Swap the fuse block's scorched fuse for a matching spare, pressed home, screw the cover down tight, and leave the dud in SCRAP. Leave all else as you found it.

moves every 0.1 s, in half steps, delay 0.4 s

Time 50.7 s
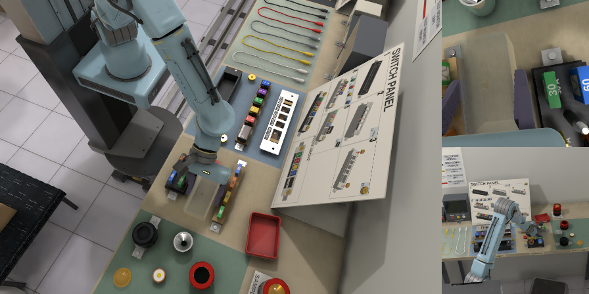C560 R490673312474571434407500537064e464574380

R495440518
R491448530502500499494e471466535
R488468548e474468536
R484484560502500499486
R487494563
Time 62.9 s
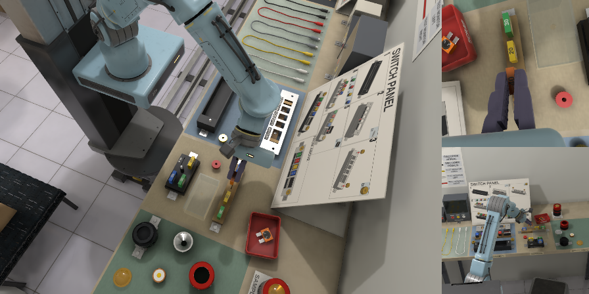C560 R515660318475573437407500537008e474574386

R429496534
R423500534
R421502534
R428508532
R441518526
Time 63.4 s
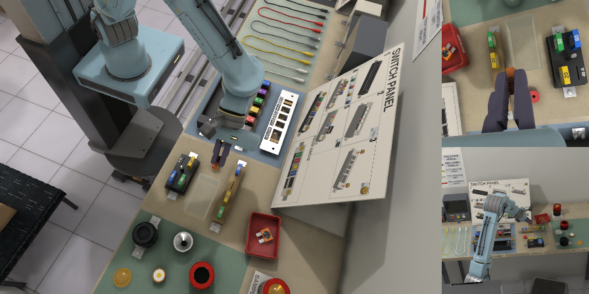C560 R501650325475573436407500537008e461562395

R460536519
R473552513
R487550504
R496540501
R501522502
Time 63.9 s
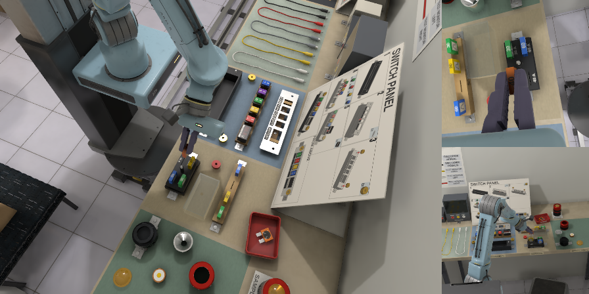C560 R485653332475573436407500537008e454557401

hold
hold
hold
hold
R500504500
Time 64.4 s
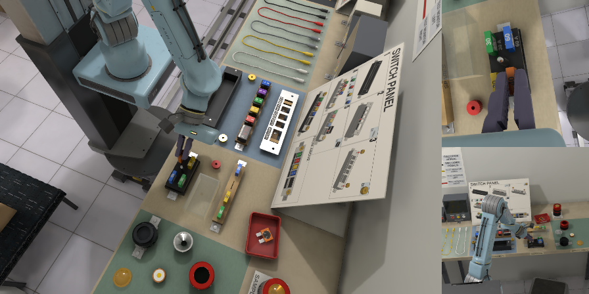C560 R482663333475573437407500537008e457560397

R502508499e499506490
R502510499
R500510500
R498510501
R500510500
R500512500
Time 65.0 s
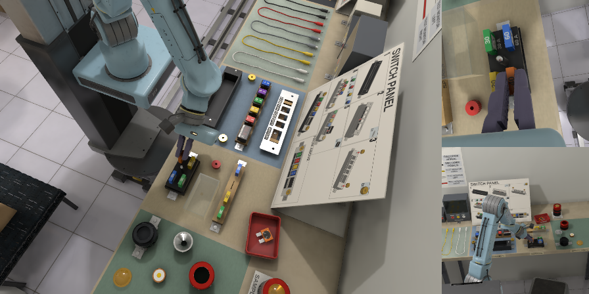C560 R482664333475573437407500537008e457560396

R500514500502500499500
R500514500
R500516500
R500520500
R500522500
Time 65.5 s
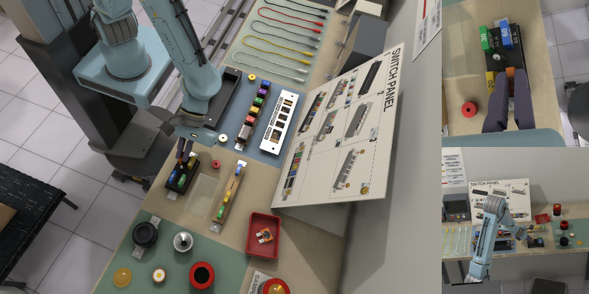C560 R482666333475573436407500537008e458561394

R500518500
R500522500
hold
hold
R499510498
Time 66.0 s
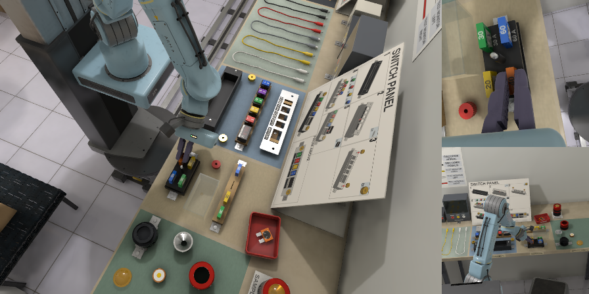C560 R482668333475573436407501537008e459562393

R499500498
R500498500
hold
R500498500
hold
R500498500500500500510
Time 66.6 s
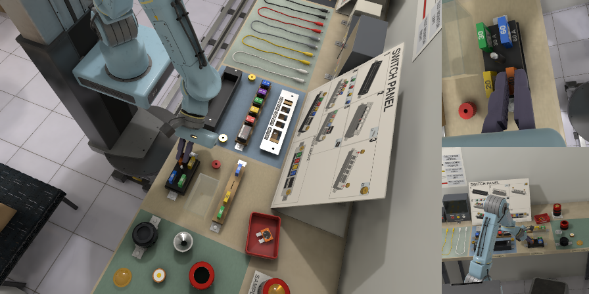C560 R482668333475573437407500537008e458562394

R500498500500500500506
hold
hold
R502498499
R500490500
R498480501
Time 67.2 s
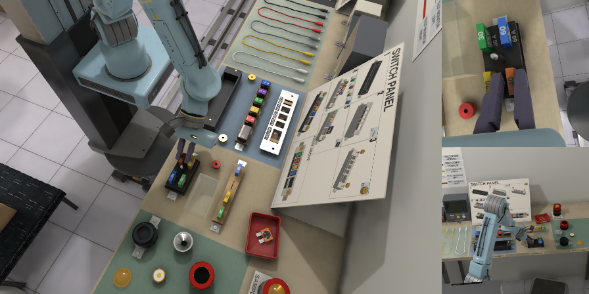C560 R482667333475573437407500537014e458562394

R499466496
R501456489498500501500
R508460474
R516472459498500501509
R519488450499500503500
R521496449498500501522
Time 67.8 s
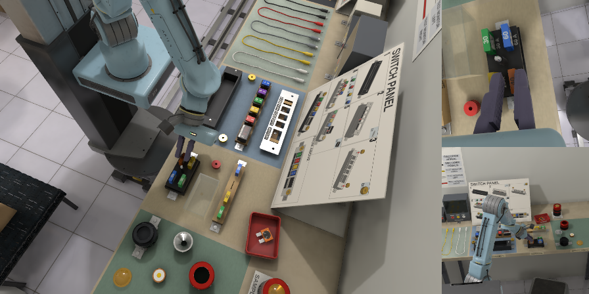C560 R482663333475574437407500537014e456560396

R522502451498500501500
R519508456498500501531
R514516466498500501500
R509520476
R505512488498500501500
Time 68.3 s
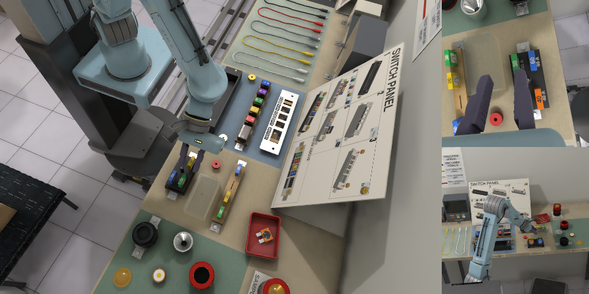C560 R487657321474572436407500537036e457562392

R503504497
hold
R500500500
R499502498
R500518494
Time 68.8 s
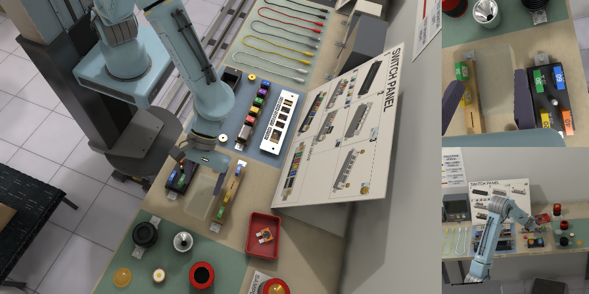C560 R490660314473571435407500538065e461566388

R499536490e507520477
R499546490e510524472
R500546494
R505536496
R506522498
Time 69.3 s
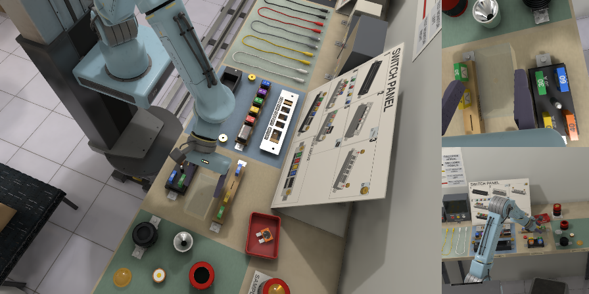C560 R490663313474571435407500537065e461567387

R504512499
hold
hold
R500500500500500500487
hold
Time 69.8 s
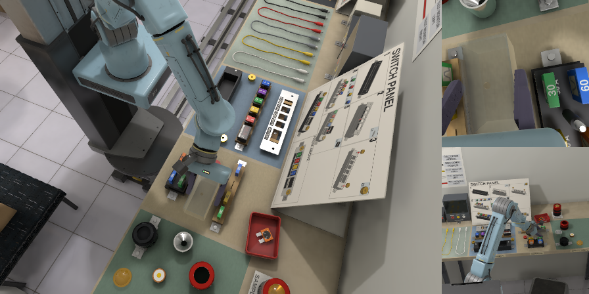C560 R490672311473571435407500538065e465573381

hold
hold
hold
R500500500500500500494
hold
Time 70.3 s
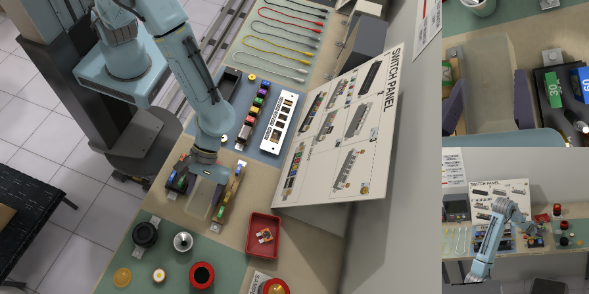C560 R490673311473571435407500537056e465573381

hold
R500480500
R500456500
R499436503
R497428503
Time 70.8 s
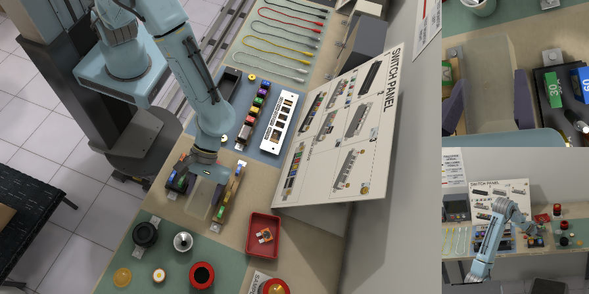C560 R491673311473571435407500537055e465573381

R489432512
R478444524
R468464538
R460482547
R459500547500500500500
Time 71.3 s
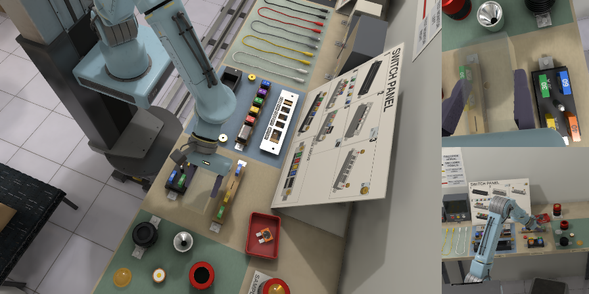C560 R490658312474571435407500537055e461567387

R461516542
R469534533e492496501
R480546523
R491548511
R499538504
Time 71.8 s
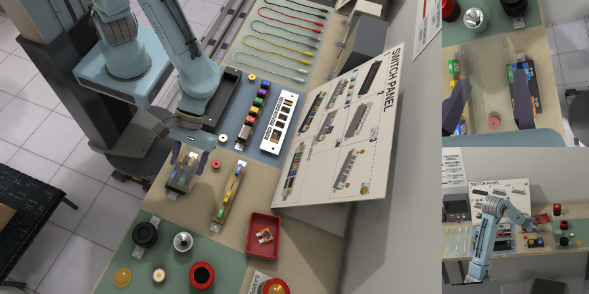C560 R480652323474571434407500537055e453558397

R500520500
hold
hold
hold
R501508502
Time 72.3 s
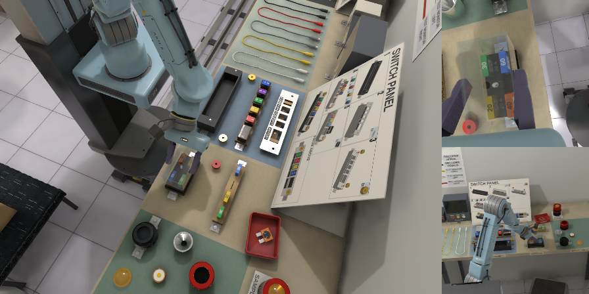C560 R477663327474571435407500537055e455560395

R501516502
R501518502
R500516500
R500518500
R500520500
R500512500
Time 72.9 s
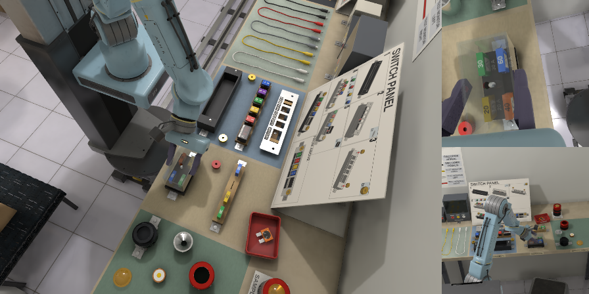C560 R477665328474571435407500537055e456561393

hold
hold
R500500500
hold
hold
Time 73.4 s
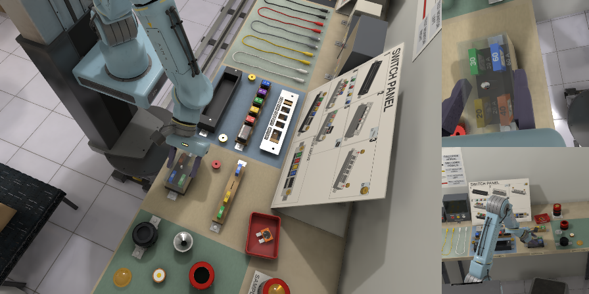C560 R477669328474571434407500537055e458563391

hold
R500500500500500500511
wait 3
R500496500
R496484501
R495468504502498499500
R499450504509494495500
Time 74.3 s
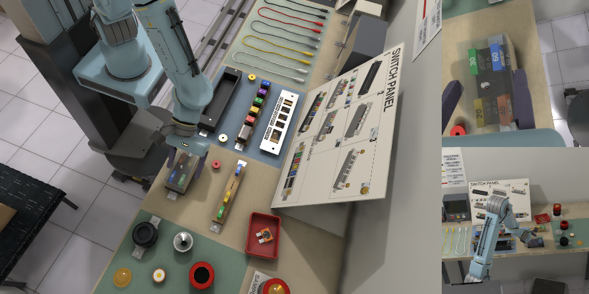C560 R477669328474571434407500537067e458563391

R510446505519492494500
R528460508529488491500
R548476512534484489497
R561488514537484490500
R569498518539482491491
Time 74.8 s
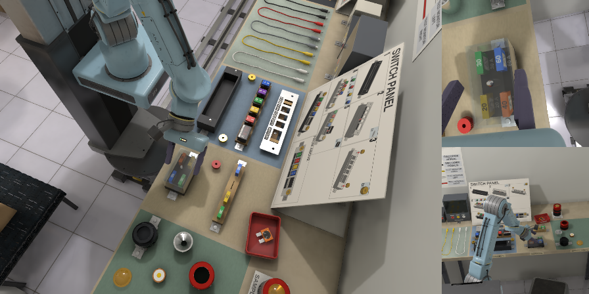C560 R476662328476573436406500535067e453559396

R569508518539482491500
R562518516542482493495e489534434
R548538512544480494500
R532552507543482496485
R516550505533486498500
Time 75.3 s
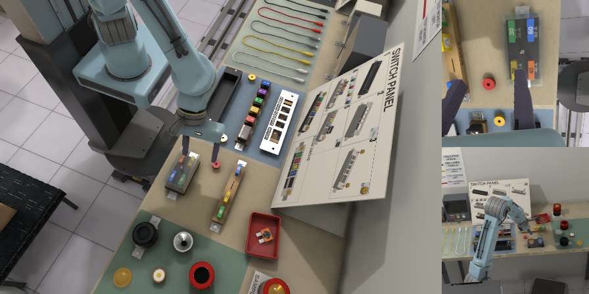C560 R490656332491591460402500521058e446558395

R505540503523490499500
hold
hold
R500500500
hold
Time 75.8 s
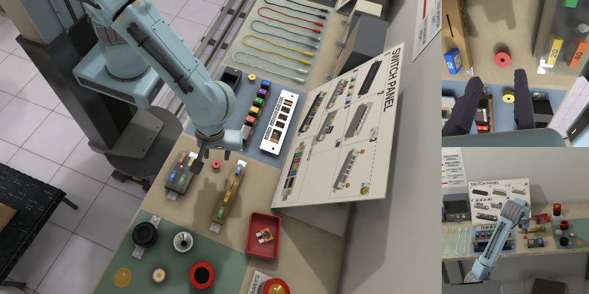C560 R501665335500600495400500505037e445569376

hold
R502514499
R504530499502500499500
R504536499
R502534499500500500497
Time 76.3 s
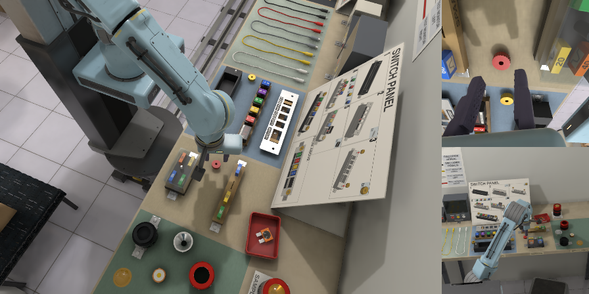C560 R502668335500600500400500503037e445571374

R504524501
R507516502
R506508500
R504504499
hold
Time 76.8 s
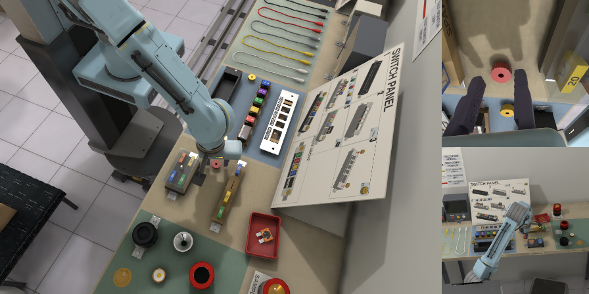C560 R502675335500600500400500503035e446575370

hold
R500500500500500500482
hold
hold
hold
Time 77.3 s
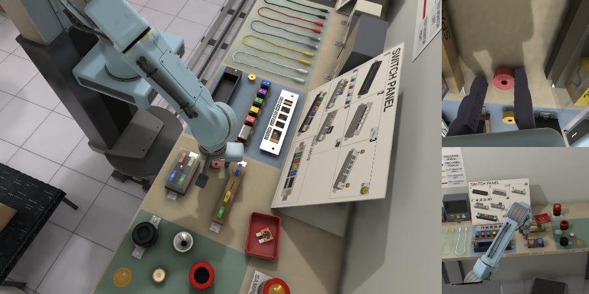C560 R503677335500600500400500503034e448576369

hold
hold
R500500500500500500490
hold
hold
